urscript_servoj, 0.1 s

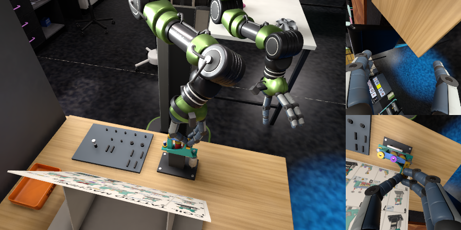R joints -41 41 51 -35 -102 -75, 568 134 1043, -1 6 -100, -38 92 6, 0, tips 0 -10 144, 12 8 146, -12 1 145. L joints 29 -16 118 0 -97 0, 413 404 1009, 61 33 -72, -63 -34 -70, 126, tips 0 75 145, 12 -74 147, -12 -74 147. Torso joints 816. Base. Camera 952 165 1533, -68 -13 -72, -20 98 1
servoj([-0.7205, 0.7072, 0.8951, -0.6168, -1.7845, -1.3105]) # right
rq_move(255) # right
set_thumb([0.000, -0.010, 0.144]) # right
set_index([0.012, 0.008, 0.146]) # right
set_middle([-0.012, 0.001, 0.145]) # right
servoj([0.5030, -0.2875, 2.0585, -0.0019, -1.6987, -0.0042]) # left
rq_move(0) # left
set_thumb([0.000, 0.075, 0.145]) # left
set_index([0.012, -0.074, 0.147]) # left
set_middle([-0.012, -0.074, 0.147]) # left
set_torso([0.816])
set_base([0.000, 0.000, 0.0000])

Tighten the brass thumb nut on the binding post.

servoj([-0.6970, 0.8386, 0.6516, -0.4471, -1.9644, -0.7941]) # right
rq_move(254) # right
set_thumb([0.000, -0.004, 0.142]) # right
set_index([0.012, 0.004, 0.144]) # right
servoj([0.5041, -0.2854, 2.0568, -0.0013, -1.6998, -0.0054]) # left
set_base([0.000, 0.000, 0.0005])
